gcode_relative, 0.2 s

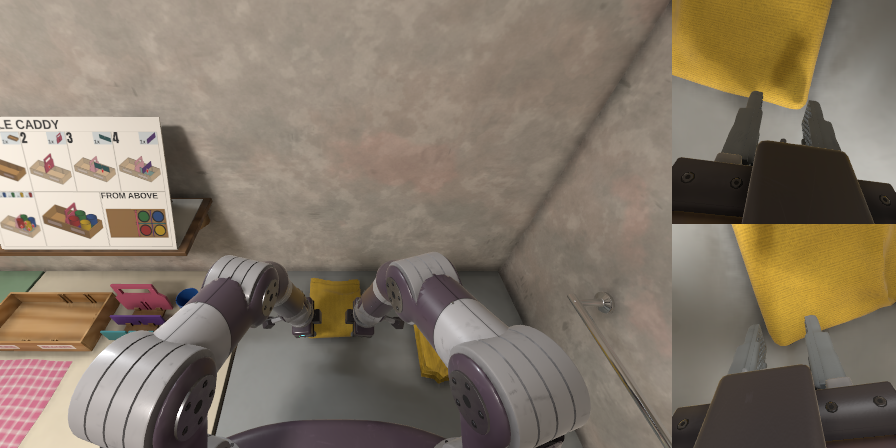R 445 -58 846, 26 13 -96, 97 -3 26, 39. L 444 75 849, 26 -13 -96, -96 -3 -26, 39. Base. Camera 25 0 1668, 72 0 -70, 0 -100 0

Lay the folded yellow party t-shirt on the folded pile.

T1 G91 G1 X-0.1 Y-0.9 Z-10.8
T2 G91 G1 X-3.3 Y-2.9 Z-11.0 A-0.5 B-0.4 C0.0 S39.5
